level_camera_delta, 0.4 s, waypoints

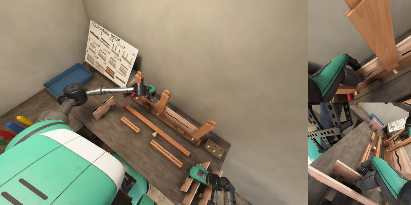R 317 871 15, 4 100 -4, -80 6 60, 8, tips 17 28 125, 23 51 123, 3 51 121, -10 40 66, -22 39 60. L 69 809 495, 1 100 0, -60 1 -80, 9, tips 15 -35 125, 21 -59 124, 4 -59 124, -10 -40 60, -21 -40 54. Base. Camera 964, 10 87 49, 99 -12 0

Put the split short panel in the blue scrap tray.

R500437500500500500492t502524492i497489494m502490494r500500500l500500500 L498340500500500500491t503483494i500508498m500510495r500500500l501500500 B500500500
